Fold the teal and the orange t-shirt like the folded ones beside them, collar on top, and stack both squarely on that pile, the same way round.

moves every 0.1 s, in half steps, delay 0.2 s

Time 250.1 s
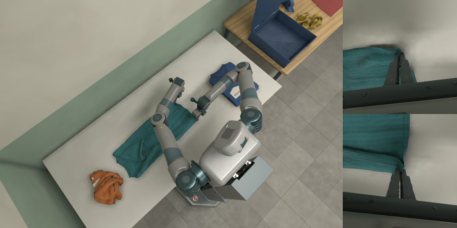C570 R543898385491599492574512566004e616813439 L499899421488599489573516566005e477816350

R499448494507500492500 L516468509510500490500
R487436484507498492500 L501452497509500491500e458480491
R480428481507500492500 L489436488509500491500
R477428479506500494500 L483424482507500492500
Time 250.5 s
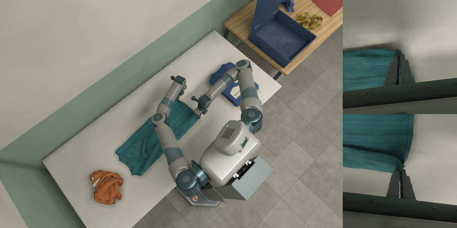C570 R547893388496600496574506566004e615809440 L506896426494600495574508567005e478815350

R476432477506500494500 L478422478505500493500
R474438473506500494500 L478426476506500494500
R470440471506500494500 L474432473504500495500
R465442467503500494500 L469436469504500495500
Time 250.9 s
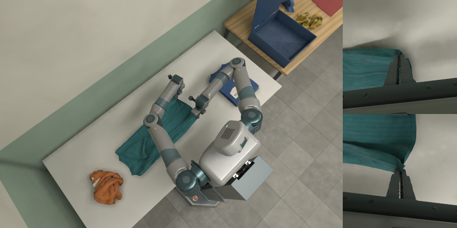C570 R543880384500600500574500567004e605805442 L503884423499600500574501567005e468811347

R462444464503500494500 L465438467503500494500
R460446460504500495500e409470496 L461440462503500494500
R456448458504500495500 L459442459503500494500
R454450454504500495500 L455444456504500495500
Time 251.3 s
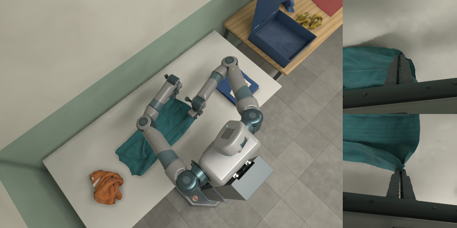C570 R537871379503600502574496567004e591802442 L498874419502600503574497567005e458808343

R453454453504500495500 L452448454504500495500
R452458454504500495500 L449452453504500495500e440484453
R451464452504500495500 L448458451503500494500e441484451
R451470452504500495500 L448466451503500494500
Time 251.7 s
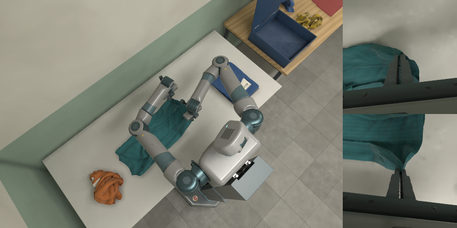C570 R530864373505600505574493566004e575797440 L491865412505600505574493567005e448805336

R451478452504500495500 L450472450503500494500
R451482452504498495500 L448478451504500495500
R449484453504500495500e418472463 L450482450504500495500
R449486453e418450459 L447486449504500495500
